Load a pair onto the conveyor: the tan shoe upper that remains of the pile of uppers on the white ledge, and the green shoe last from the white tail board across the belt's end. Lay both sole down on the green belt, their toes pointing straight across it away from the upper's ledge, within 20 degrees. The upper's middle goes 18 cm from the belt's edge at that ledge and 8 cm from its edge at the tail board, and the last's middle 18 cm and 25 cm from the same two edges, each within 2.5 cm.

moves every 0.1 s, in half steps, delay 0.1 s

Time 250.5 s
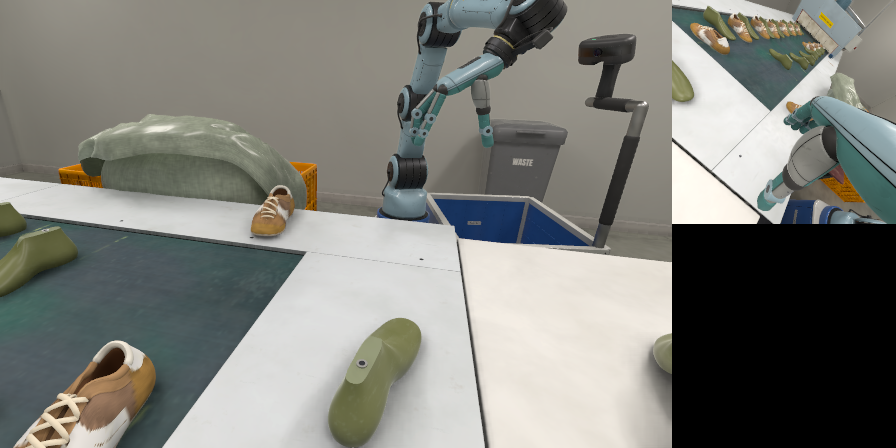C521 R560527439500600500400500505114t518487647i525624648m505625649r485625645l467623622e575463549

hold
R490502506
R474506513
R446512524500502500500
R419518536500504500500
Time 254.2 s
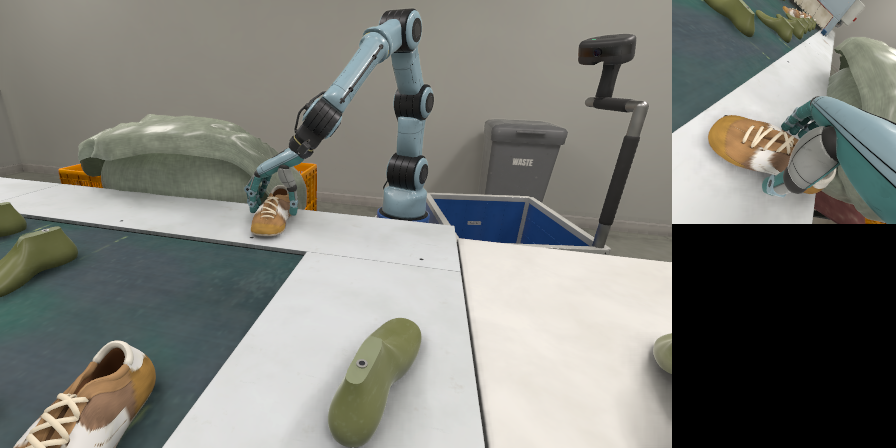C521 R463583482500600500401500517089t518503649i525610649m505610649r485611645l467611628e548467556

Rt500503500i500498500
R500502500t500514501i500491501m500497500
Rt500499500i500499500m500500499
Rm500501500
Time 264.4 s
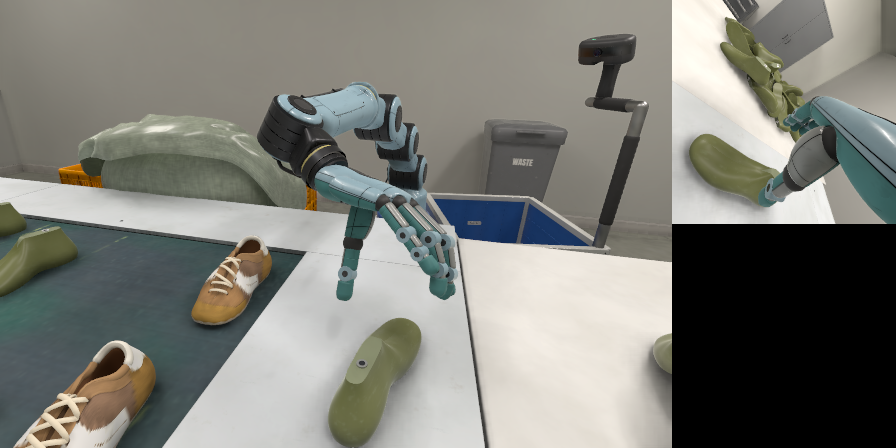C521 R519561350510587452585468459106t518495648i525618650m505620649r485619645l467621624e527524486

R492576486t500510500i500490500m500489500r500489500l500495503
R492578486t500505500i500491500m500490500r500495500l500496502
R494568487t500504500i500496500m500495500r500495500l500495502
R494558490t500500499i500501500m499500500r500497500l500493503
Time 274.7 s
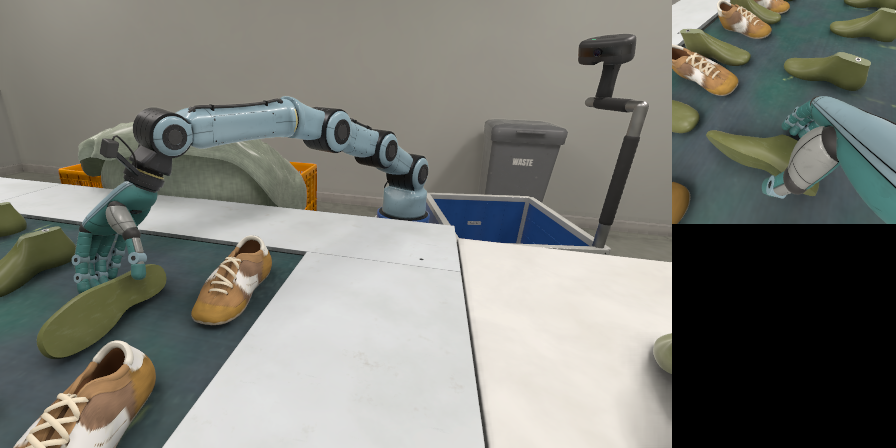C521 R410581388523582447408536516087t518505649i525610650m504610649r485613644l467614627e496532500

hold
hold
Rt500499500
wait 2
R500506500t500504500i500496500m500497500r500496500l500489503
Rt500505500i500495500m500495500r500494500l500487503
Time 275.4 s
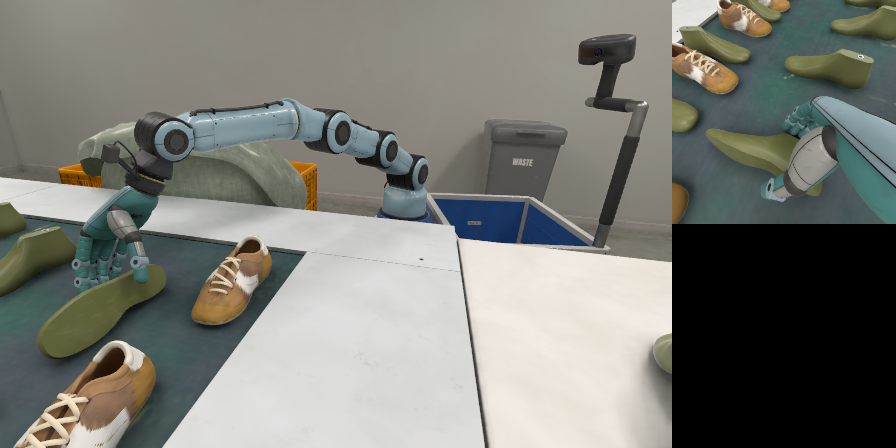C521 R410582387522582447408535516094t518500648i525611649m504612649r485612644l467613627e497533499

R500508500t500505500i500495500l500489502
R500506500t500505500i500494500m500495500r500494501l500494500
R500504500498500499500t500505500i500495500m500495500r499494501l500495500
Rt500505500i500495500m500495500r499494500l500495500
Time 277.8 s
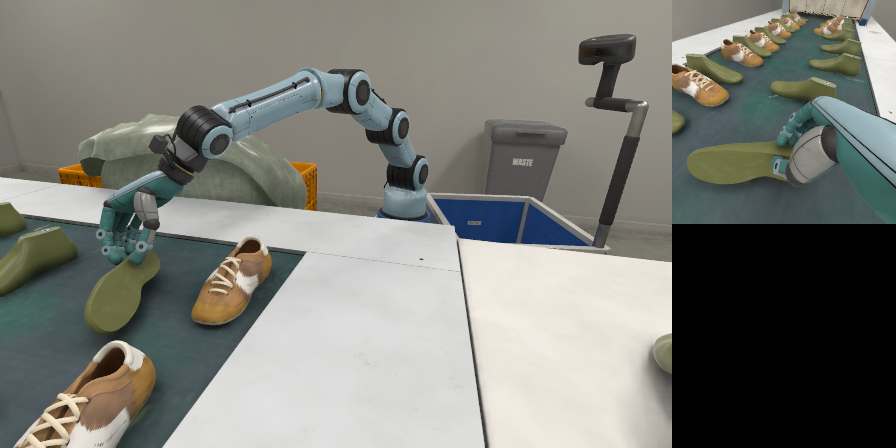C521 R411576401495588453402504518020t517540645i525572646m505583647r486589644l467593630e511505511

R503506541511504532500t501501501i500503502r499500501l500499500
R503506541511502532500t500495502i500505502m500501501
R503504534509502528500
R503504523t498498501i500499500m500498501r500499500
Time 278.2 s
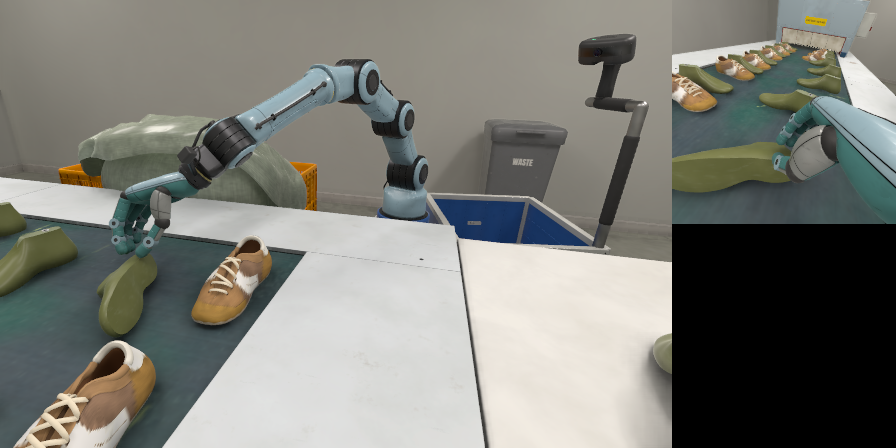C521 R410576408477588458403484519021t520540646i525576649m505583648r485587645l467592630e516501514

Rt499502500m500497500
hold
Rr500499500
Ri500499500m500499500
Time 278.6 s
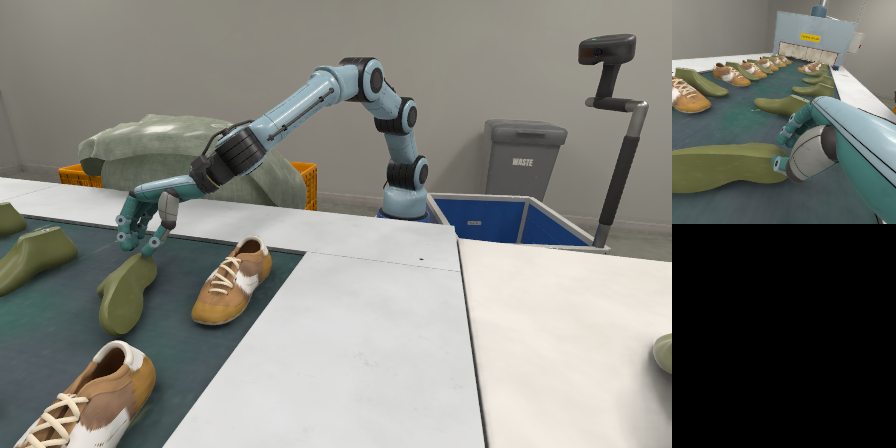C521 R410576410472587460404478519019t519540647i525574648m505580649r485586645l467592630e517501515

R500500500
hold
Rt500501500i500499500m500499500r500499500
hold
Rt500501500
Rt500502500m500499500
Ri500499500
hold
Ri500499500m500499500
Rt500502499i500499500
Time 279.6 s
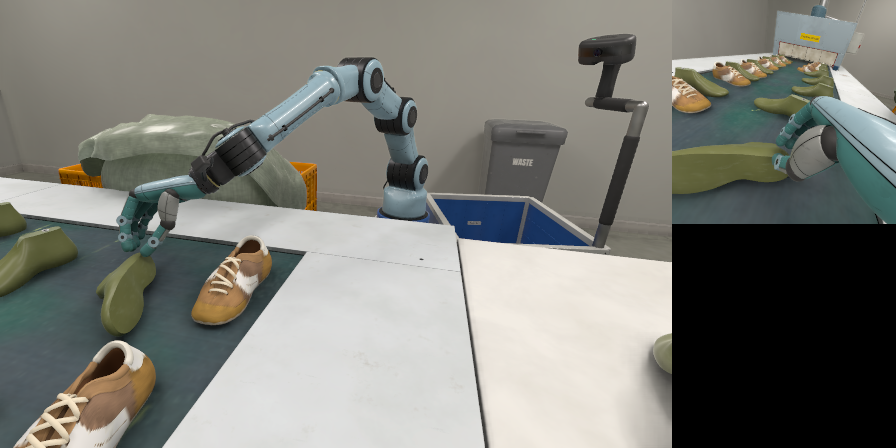C521 R410576410472587460404479520015t519542647i525572648m505578649r485585645l467592630e517501515

Rm500499500
Ri500499500
Rt500501500
hold
hold
Rm500499500
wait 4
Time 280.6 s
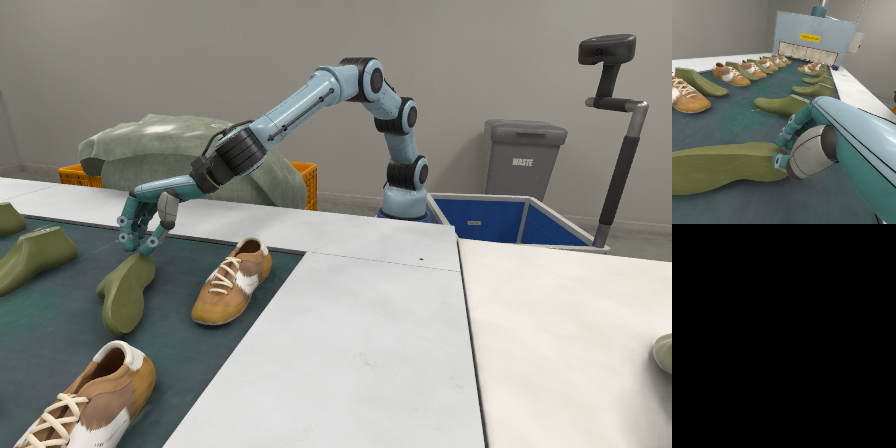C521 R410576410472587460404479520012t519544646i525571648m505576649r485585645l467592630e517501515

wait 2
R500486500
R500472500500498500500t499494501i500505501m500505501r500503500l500502501
R495456492503494499500t499479502i501520502m499516501r500512501l500509501
R490452485505488499500t499467502i500530501m500519501r500515501l501511500
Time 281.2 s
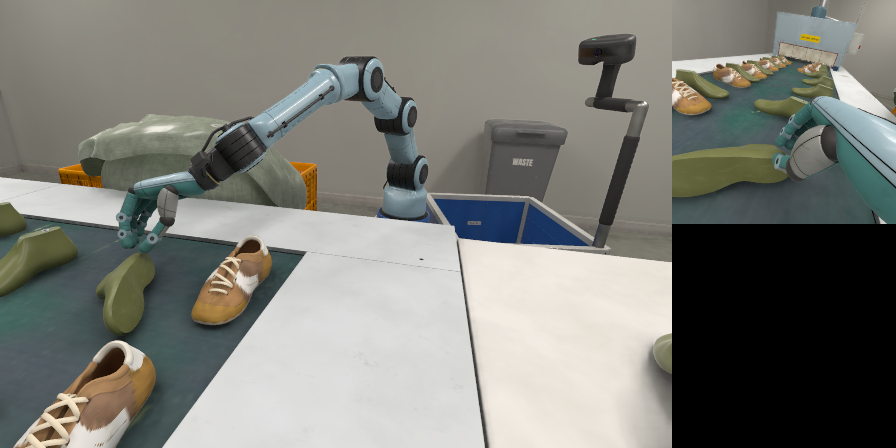C521 R410572410473587460404478518025t518537647i525578650m505582649r485589645l467596631e517500515

R485462475510482499500t500470501i500526500m500522500r500515500l500512499
R480476467511478497500i500515499m500515500r500510499
R478488462513476498500i500506499m500509499
R477494461513474498500
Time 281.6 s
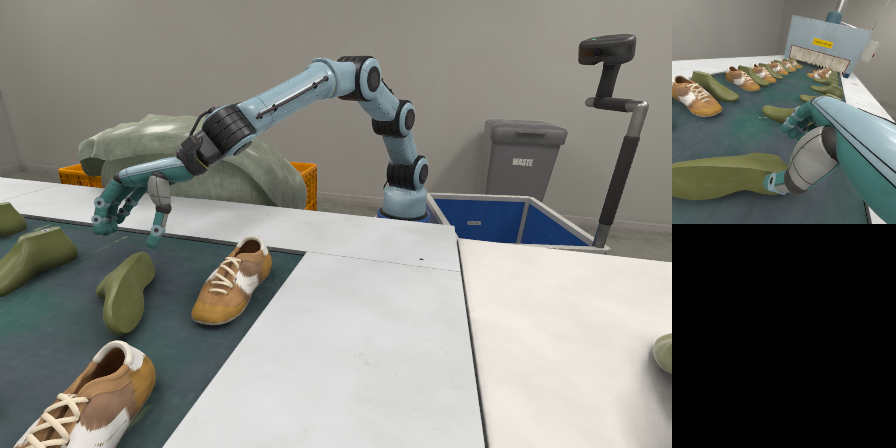C521 R407568405479590463402479506078t518508649i525604649m505604649r485605645l467607630e514502513

R477494461513474501500
R477496461513474501500
R477498461513474501500
R477498461513472501500
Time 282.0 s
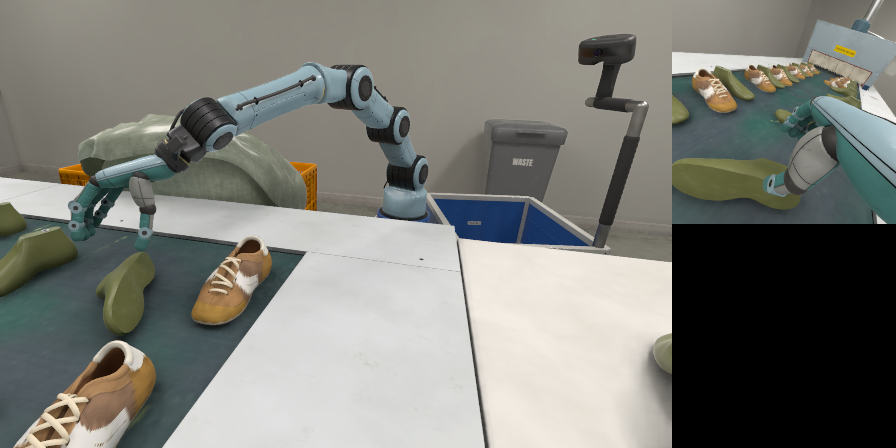C521 R404567398484593468403480489080t518507648i525605649m505605649r485605645l467607630e509508509

R477500461512472503500
R479502457512474503500
R485510459510478503500
R490518462508482502500
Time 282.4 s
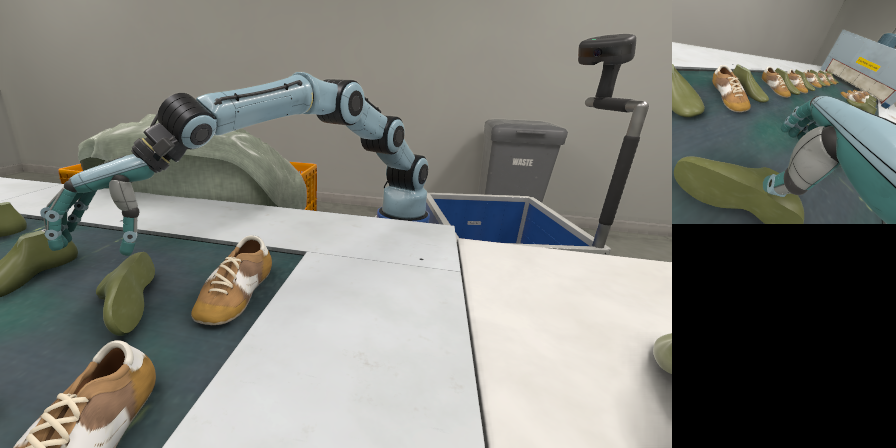C521 R400568392488596473406480472080t518507648i525605649m505605649r485605645l467607630e503518504

R496516475
hold
hold
hold
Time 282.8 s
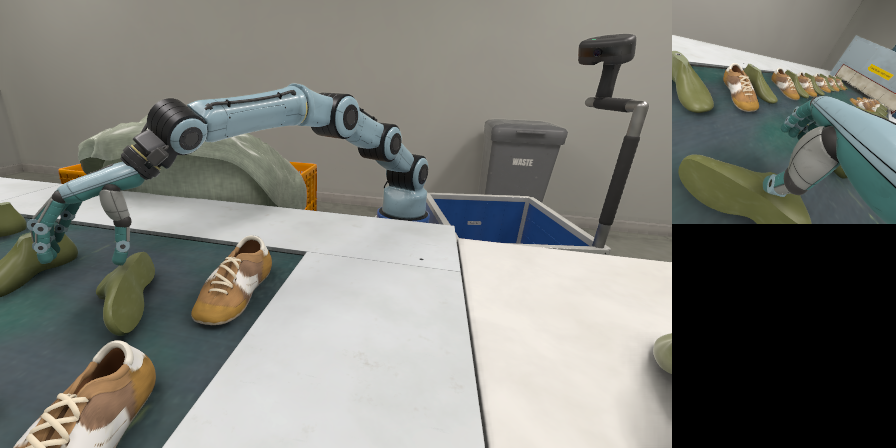C521 R399570389488596475408480468080t518507648i525605649m505605649r485605645l467607630e501523502

R500500500500500500500
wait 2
R500510500
R499520502
R502526504503500499500
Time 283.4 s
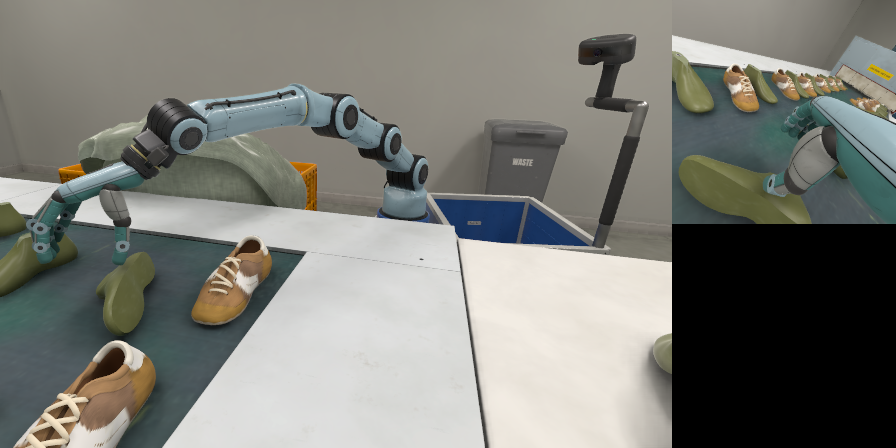C521 R399570388488596475408480467080t518507648i525605649m505605649r485605645l467607630e501523501

R509522505
R517520507505500499500
R523518509508500498500t499497499
R527516509509500496500t498493499
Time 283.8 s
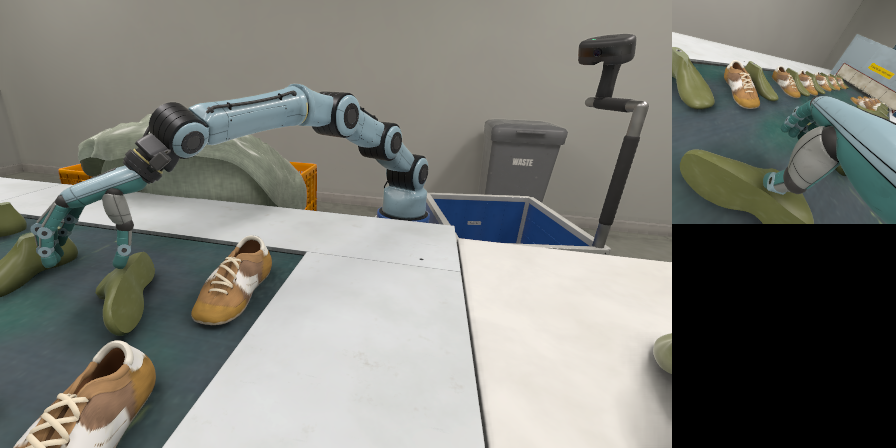C521 R401572390489596476407482467073t520514648i525605649m505605649r485605645l467607630e502521502

R532514509509500496500t497489499
R533514508509500496500t497486499
R533514508511500497500t497485499
R531512507511500497500t499494500
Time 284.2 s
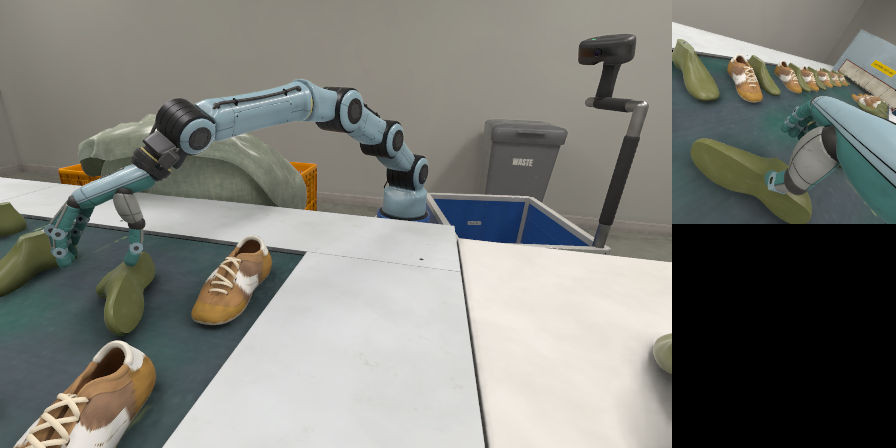C521 R406574391492598481407486466081t517506647i525605649m505605649r485605645l467607630e505519502

R531498507508500498500t501502501
R531502507509500496500t501505501
R531506507509500496500
R528506507509500496500
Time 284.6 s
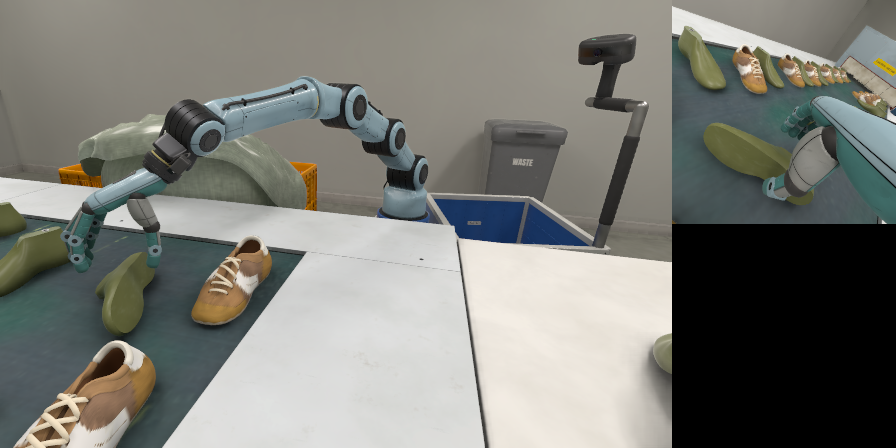C521 R412575392494599487407490466082t518505648i525605649m505605649r485605645l467607630e507516502

R530508508509500496500
R528510507506498497500
R528512507506498497500
R525514508506498497500
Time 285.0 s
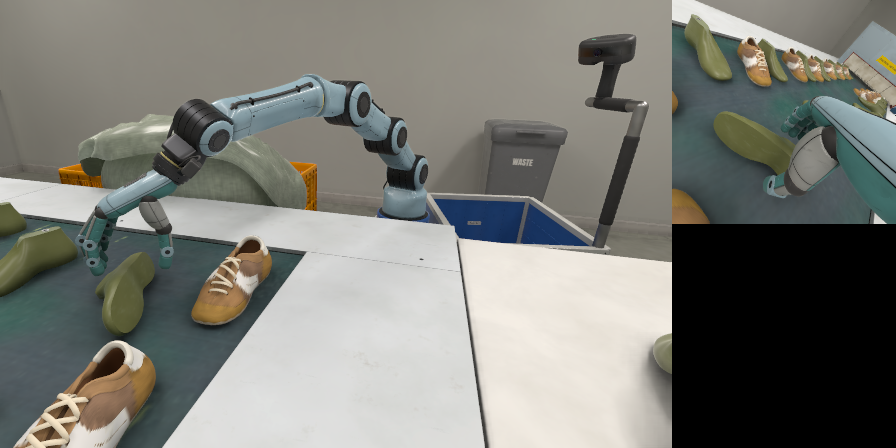C521 R417576394496600491407493465081t518506648i525605649m505605649r485605645l467607630e509514502

R526516506506500497500
R526520506506500497500
R526524506508500495500
R527532505508500495500i500494501m500495501
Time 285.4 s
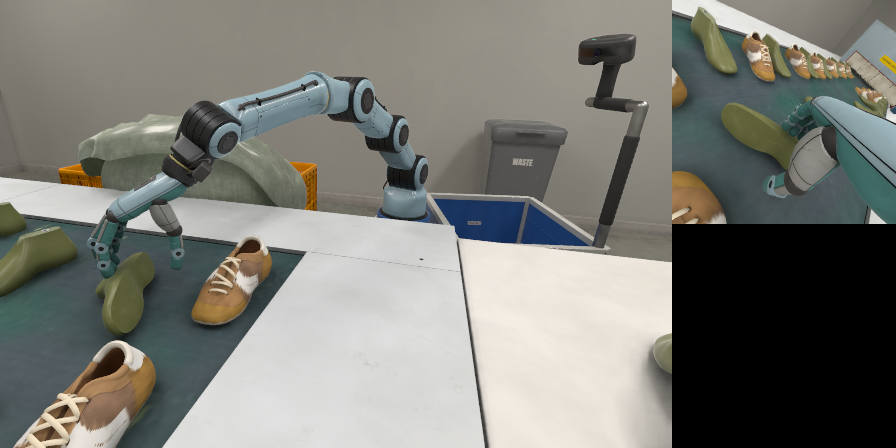C521 R420577395496600494407494465086t518506648i525610648m505610649r485605645l467607630e511512502

R527542505509500493500i500491501
R528550503i500488502m500489501
R531558502510498492500i501484502m500485501
R533564503i501480502m501482500
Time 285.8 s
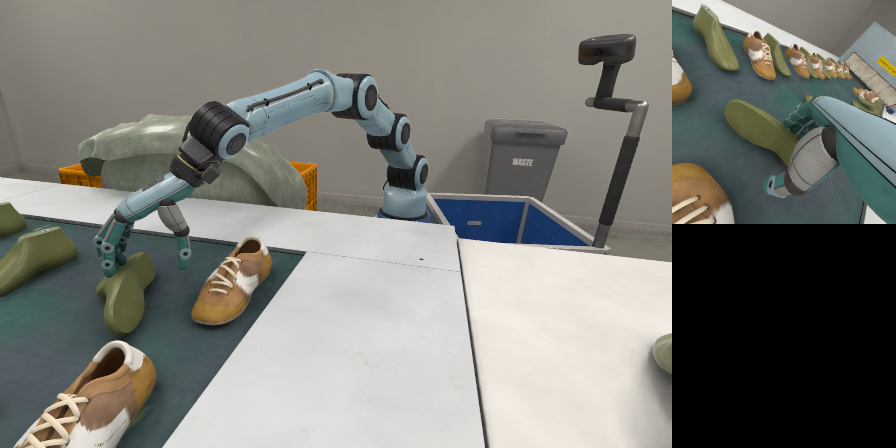C521 R423578395494600495407493465093t518506648i524617648m504617649r485606644l467607630e513511502

R534570501511498486500i501476502m501478500
R532572500i502473502m502475500
R529572498i502470502m502472500r501497500
Ri502468501m503470499
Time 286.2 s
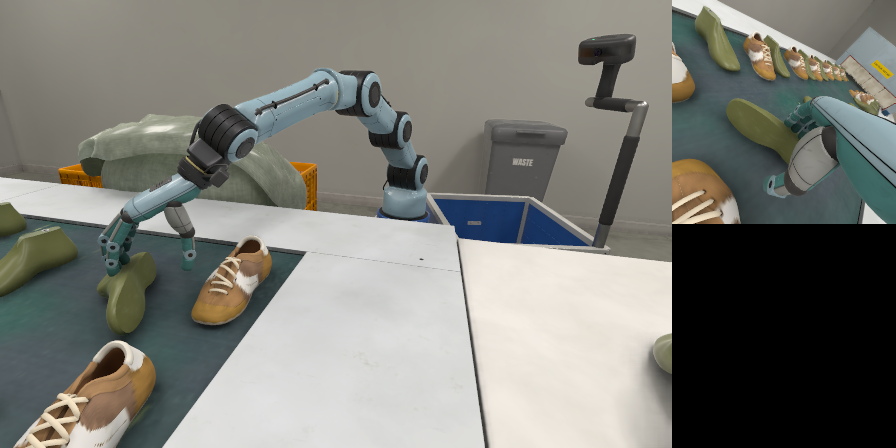C521 R424578395492600495407491466094t518507648i523618647m503618648r485607644l467607630e515509503

Ri502465500m503467498
Ri503464500m503466498r500497501
Ri503464500m504466498r500499500
Ri503467499m504468498r500501500
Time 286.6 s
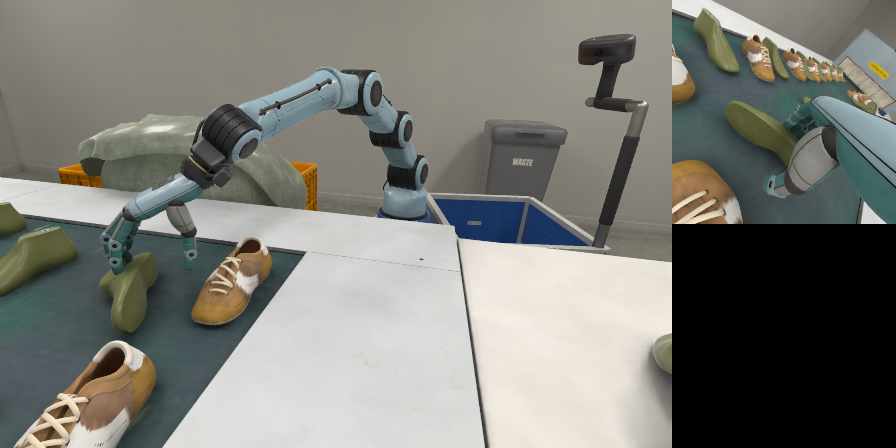C521 R425577395491599495407489466086t518507648i523610648m503611648r485604645l467607630e516509503

Ri503467499m504468498
R520574502511496477500i502467498m503468497
R517568503508498475500i502468498
R512562503507498472500
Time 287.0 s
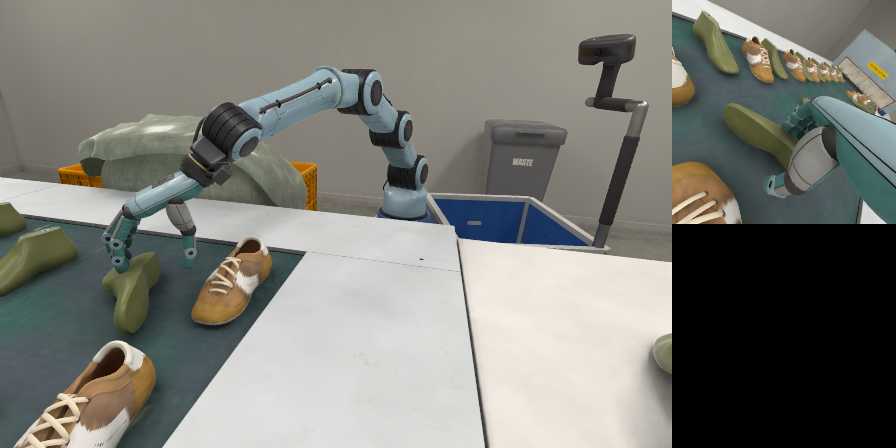C521 R425576395491599494406489466079t518507648i525603649m504603649r485605645l467607630e516508503

R510558503506498471500
R505556503506500471500i502481499m501487499
R503546502505500473500i502482499m500513503
R506540501505500475500i502484500m499524504
